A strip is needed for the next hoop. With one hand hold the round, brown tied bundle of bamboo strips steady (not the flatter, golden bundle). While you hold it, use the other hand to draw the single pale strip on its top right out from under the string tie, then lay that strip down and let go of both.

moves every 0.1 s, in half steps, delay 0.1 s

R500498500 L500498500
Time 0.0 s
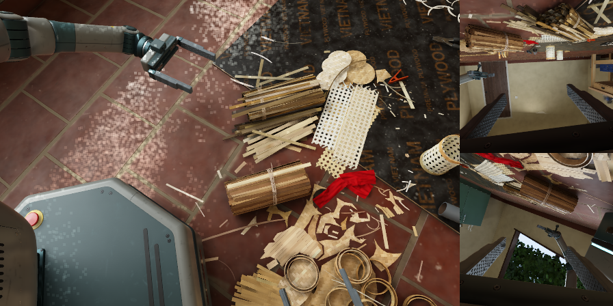C568 R536680245470507595408523469128e480646160 L471676385589507454545509589128e367615370

R498498504499498497500 L506498496496498505500
R496498509496498494500 L515496492488496510494
R491500518495496488500 L528494487480492519500
R489500523492494485500 L543494481471490528494
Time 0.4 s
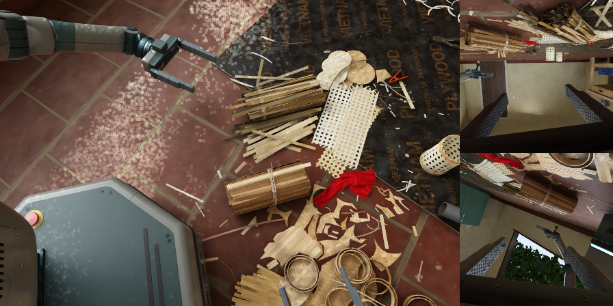C568 R536680246469509595408524468128e480646160 L473676384589508455543515589122e367615370

R488502530489492481500 L556494476461486534500
R487500536487490476500 L564494473454482540495
R483502543486490473500 L568494471449480544500
R482502547484488470500 L569494472449478544494
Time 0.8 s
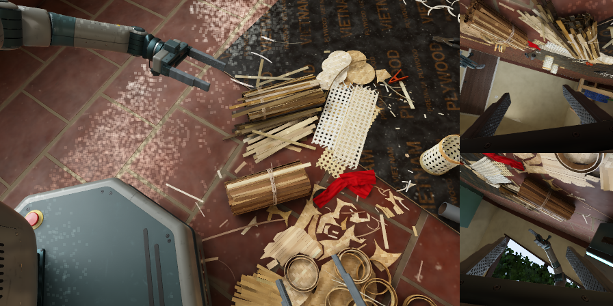C568 R533680252466520592414533461128e480646160 L483676380590517460529545585111e366610374

R480504550483486467500 L569496469449476544500
R480504550481486466500 L567496468449474544495
R480506550481486466500 L564496469450472543500
R480508550481486466500 L563498471451470541495
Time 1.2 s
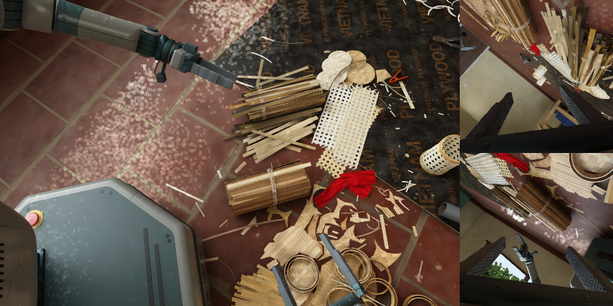C568 R530681261464536586425544450128e480646162 L495675375589530466501574567100e371602381

R480508550482486464500 L563500471449468540500
R479508548482486464500 L561500470450466538494
R480510546480486464500 L559500471450462538500
R480512546479486465500 L557502470453462537495
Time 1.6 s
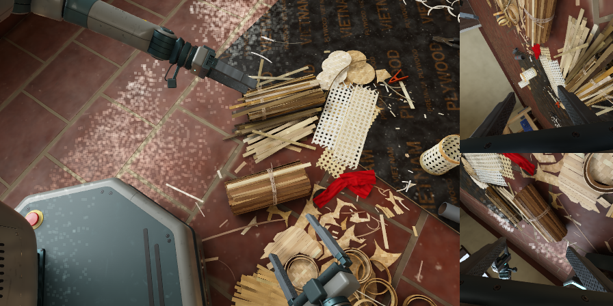C568 R526683270467554577441552438128e482646165 L507676370587542472470587538089e380597387

R480512546481486466500 L557502470454460535500
R481512544481486466500 L557504470455458534495
R480512541482486464500 L554504471453456533500
R480514541482486464500 L553504468454454531494e550530493
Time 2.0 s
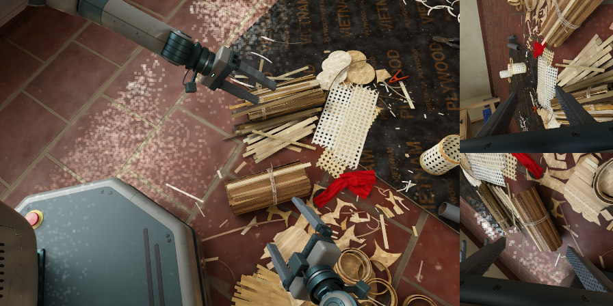C568 R523686278473569567458555427128e484645169 L517677364583553480446584501079e390595390

R481514540480486464500 L552506470455452529500
R483514540479486465500 L552508467457450528495
R481516540481486466500 L551508469458450526500
R480518537481486466500 L549508468459448525494
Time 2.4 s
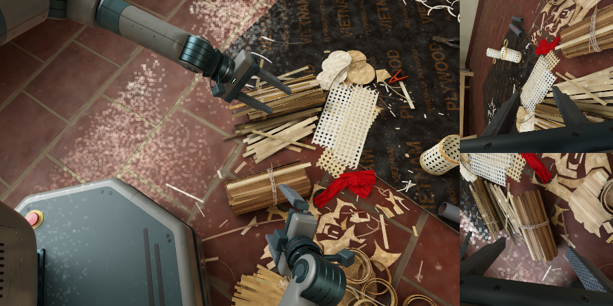C568 R519689286485582556477552418128e485645175 L527678359577563488438568461068e398602388

R480516537482486464500 L548510470459446525500
R482516538480486464500 L546510469462444524495
R480518537480486464500 L546510469463442522500
R481518535481486466500 L544512468464440520495
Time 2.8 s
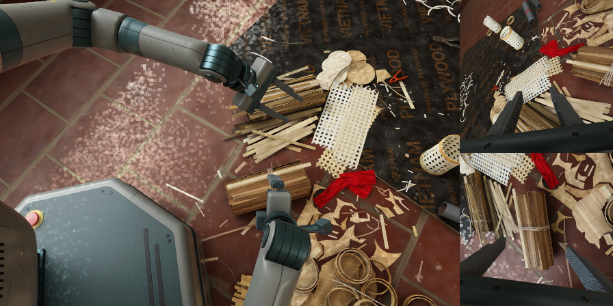C568 R516692292499589545496545411128e486644183 L536681354570572495448545427057e406617379

R480518532481486466500 L544514470466438519500
R482518533481486466500 L544514470468438516494
R481518531483486467500 L540514468471438515500
R482516527484488470500 L537516469472436513496
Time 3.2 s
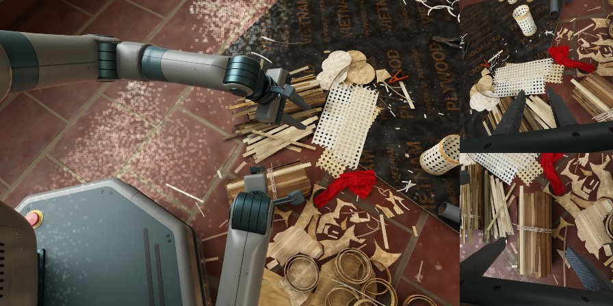C568 R512696298515593534512533406128e485644192 L544683348561579503477522405046e418631365

R485514522486490473500 L536514471474438512500
R488512521489490477500 L533514474477442511500
R489510517489492481500 L527512476480452508500
R491506514492494485500 L520510481485462508500
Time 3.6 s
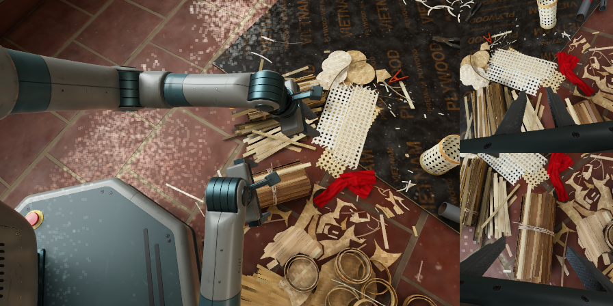C568 R510699302527592528523522405128e482644199 L550687343552584511512505401042e430641349

R494504508494496490500 L512504488491476505500
L505500494496488503497
L501498498499496502497
L501498498500500500500
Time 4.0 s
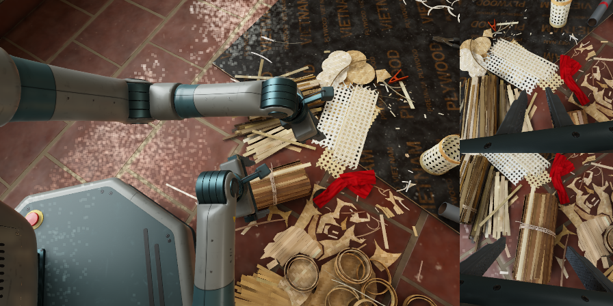C568 R509700304532591525526517405128e481643203 L552688341548587513526500404039e436643342

hold
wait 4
R498496499 L500496500
L500494500
hold
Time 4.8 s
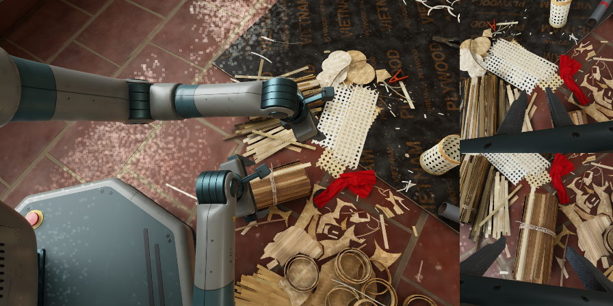C568 R509700304532591525526517405128e481643203 L552688341548587513526500403039e436643341

hold
hold
R496506503495500496500e501496512 L498504495
R492516507492500489500e495496524 L499510488500500500496
R486532511484502483500 L499520479
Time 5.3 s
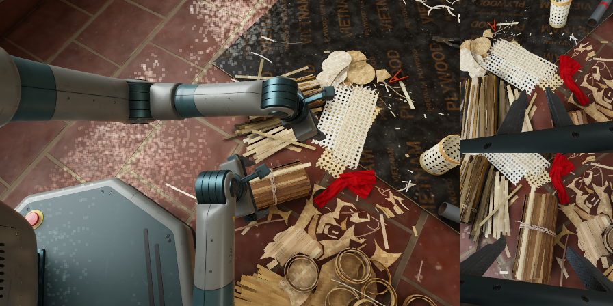C568 R509700304532591525526516405128e481643203 L552688341548587513526500403039e437643341

R481548511481502480500 L500524473500500500496
R483570512483500481500e489486555 L497532465
R489586508489500486500e512476548 L495536460500500500496
R498588504495500493500e527470540 L492540456
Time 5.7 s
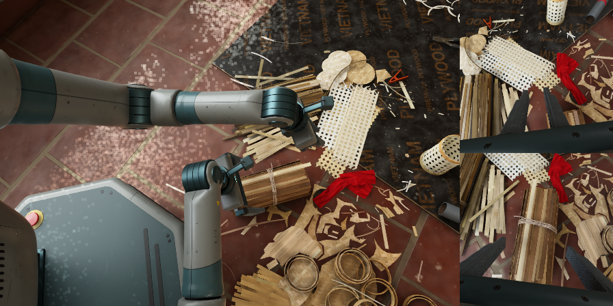C568 R506709306542589515527504404128e478642212 L552692337548587513526500403031e436645338

R498576499e524474532 L492538458
R501546498e527476522 L494526471
R501520498e528476516
Re530476512
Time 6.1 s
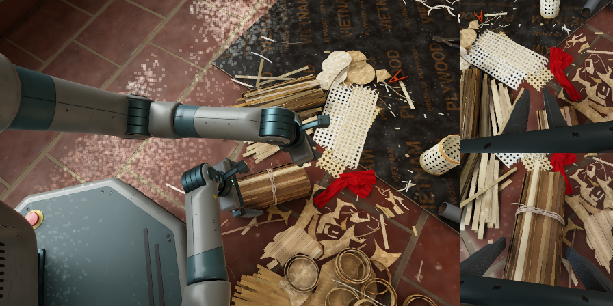C568 R505723307546588513526500404128e482637218 L551699330548587513526500403027e435648333

R498506499e521482512 L498504495
R500518500e505492513 L494514484
R498524499e493500510 L491518478501498498497
Re492502507 L491518478501498498497
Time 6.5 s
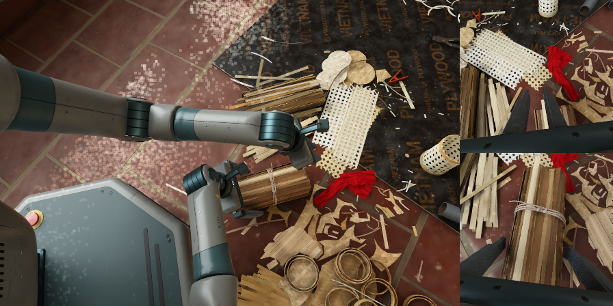C568 R506725307545588513527500404128e486634220 L551701328548587513526500403027e435648332

R497504501500500500500 L493512483
hold
R500498500
hold
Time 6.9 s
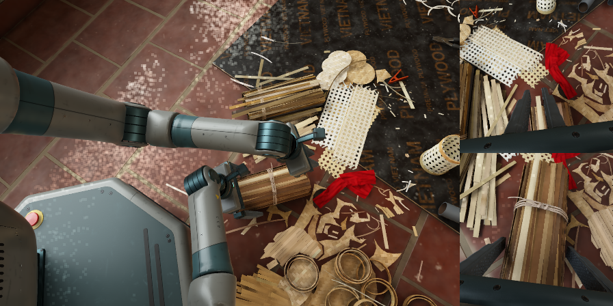C568 R505727307545588513526500404128e485634221 L549704325549586514527500404024e433649329

R500498500500500500460
R500498500500500500460
R501498498500500500460
R501498498500500500490
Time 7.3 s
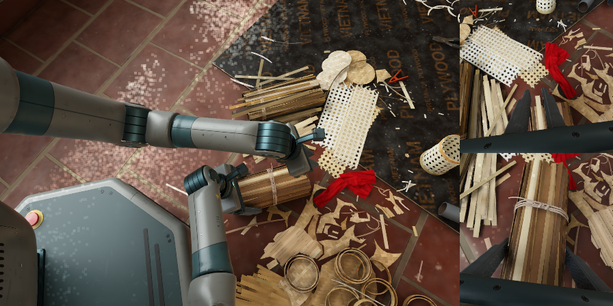C568 R505727307545588512527500404107e485634221 L549704325549586514527500404024e433649329

R501498498500500500490
R500498500500500500490
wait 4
L500512500
L501526498
L499534497
L499532497
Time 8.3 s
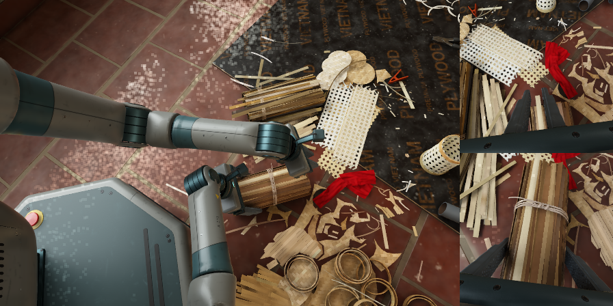C568 R505727307545588512527500404107e485634221 L549706325548586514527500404024e433649329

L498528499
L500522500
L500512500
L500504500
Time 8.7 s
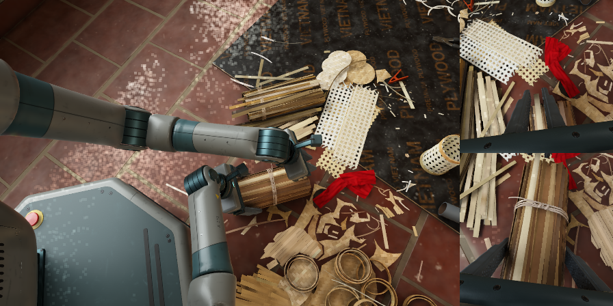C568 R505727307545588512527500404107e485634221 L549712325548586514527500404024e433650327

hold
hold
L500498500500500500485
hold
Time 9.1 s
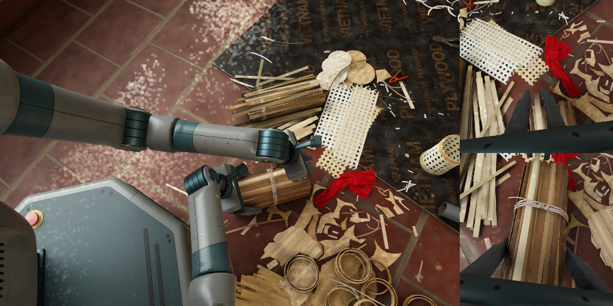C568 R505727307545588512527500404107e485634221 L549712325548586514527500404024e433650327

hold
hold
L506498501500500500497
L520498505500500500506
L538498509
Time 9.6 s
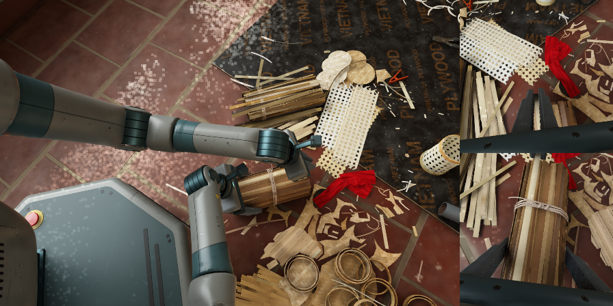C568 R505727307545588512527500404107e485634221 L549712325548586513527500404010e433650327

L557496515
L571496519
L578496522
L580496523
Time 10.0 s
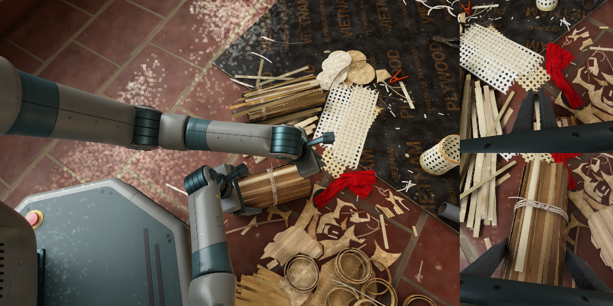C568 R505727307545588512527500404107e485634221 L558713327548587513527500404010e442648327

L583494522
L583494521
L583496522
L583496522
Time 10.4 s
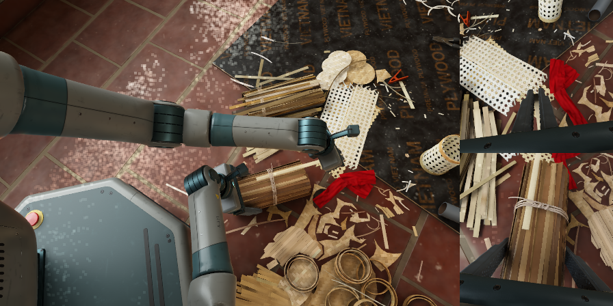C568 R505727307545588512527500404107e485634221 L573713331548587513527500404010e457642325

L581494522
L573486520
L559474515
L539472512
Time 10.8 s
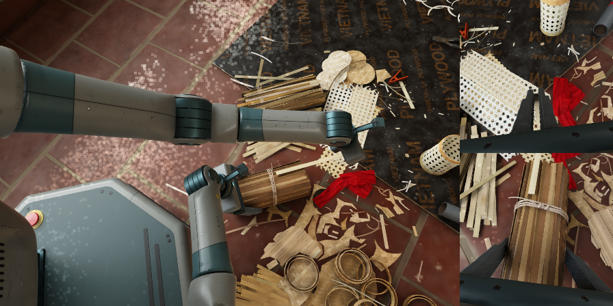C568 R505727307545588512527500404107e485634221 L588712335548587513527500404010e473632322

L520478505
hold
hold
hold
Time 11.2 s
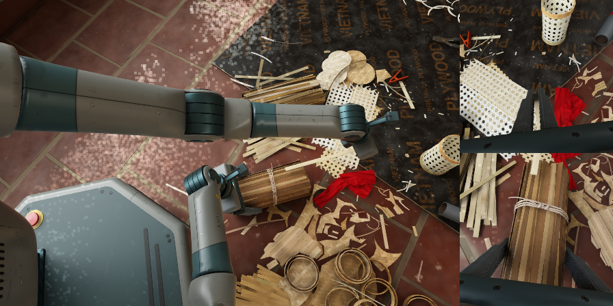C568 R505727307545588512527500404107e485634221 L593709337548587513527500404010e478628322

hold
L488496516501500498500
L475496537502502496500
L455500556503502495500
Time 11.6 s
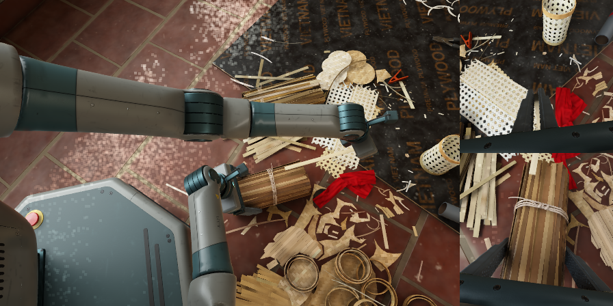C568 R505727307545588512527500404107e485634221 L592709338549586514527500404010e478628322

L441504558502504492500
L424518541502502492500
L415530514501502494500
L411540490e402550519
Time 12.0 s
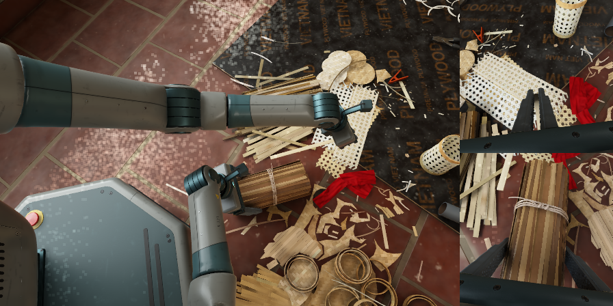C568 R505727307545588512527500404107e485634221 L581711347552584514525500403010e465635330

L413544478502502496500e407546508
L417550473502502496500e416540499
L425554475
L446554483
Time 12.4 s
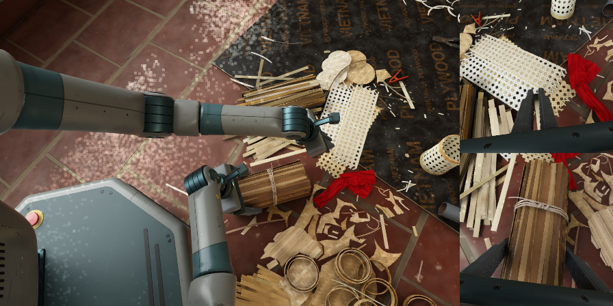C568 R505727307545588512527500404107e485634221 L565719343554583514524500403010e448643332

L466550488
L483542494
L493532496
L496518500
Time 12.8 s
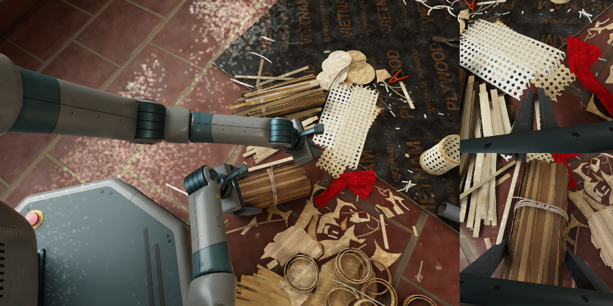C568 R505727307545588512527500404107e485634221 L559728341555583514524500403010e442647330

L500506500
L500500500
hold
hold
R500498500500500500521 L500496500501500498511
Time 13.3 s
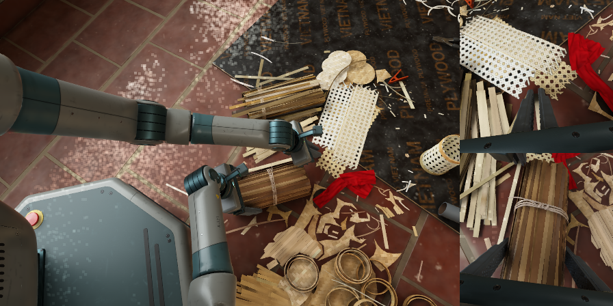C568 R505727307545588512527500404107e485634221 L559730341554583514524500403010e442647329

hold
hold
L500498500
R501494498 L500494500
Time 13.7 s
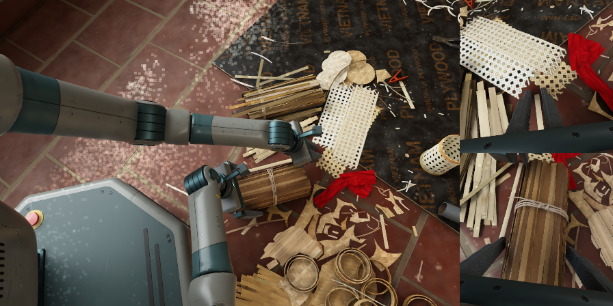C568 R505727307545588512527500404128e485634221 L559730341555582514524500403021e442647329

R501476498 L500478500
R501450498 L500454500500500500510
R500418500e538484485 L499424502
R500392500e547476485 L500400504500500500533
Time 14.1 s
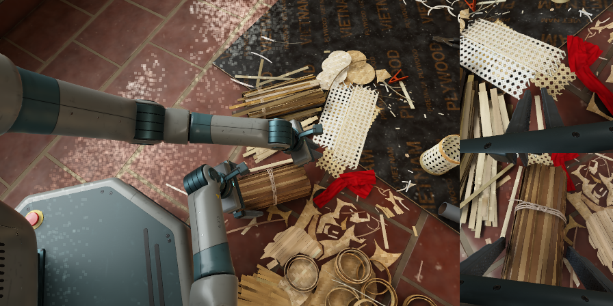C568 R505723306545588512527500404128e486634219 L559727341555582514524500403030e441647330

R503378495e553470483 L499386515
R504378487e550470480 L499384524500500500540
R505396480e543474481 L499388538500500500540
R506420478e533480483 L500394542500500500535
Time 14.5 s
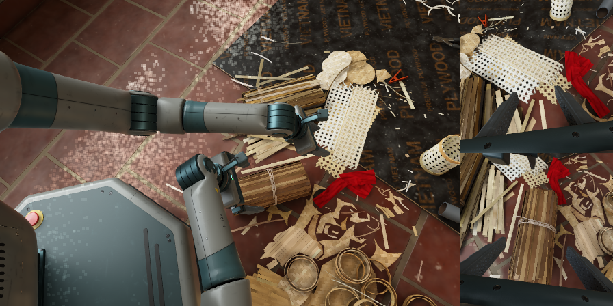C568 R506703306545588513527500404128e495629216 L559709344555582514524500403093e437645336

R504452487e520488490 L500410540
R502478492 L500430531
L500458518
hold
